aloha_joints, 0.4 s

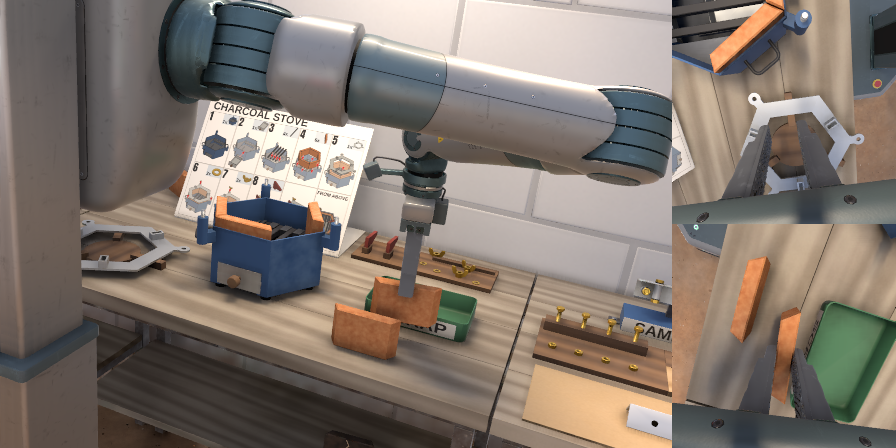R joints 73 80 -95 136 -109 77 -42, 375 -396 106, 0 0 -100, 98 19 0, 19. L joints 100 32 -110 138 -95 74 15, 394 118 187, 0 0 -100, -100 1 0, 32. Torso joints 750. Base. Camera -647 -620 589, 88 31 -35, 37 -92 11
[1.746, 0.557, -1.913, 2.414, -1.662, 1.296, 0.267, 0.25, 1.274, 1.389, -1.660, 2.372, -1.896, 1.347, -0.740, 0.15, 0.750, 0.000, 0.000, 0.000]

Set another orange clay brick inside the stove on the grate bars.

[1.746, 0.557, -1.914, 2.415, -1.663, 1.296, 0.268, 0.25, 1.496, 1.147, -1.556, 2.371, -1.635, 1.555, -0.486, 0.00, 0.751, 0.000, 0.000, 0.000]
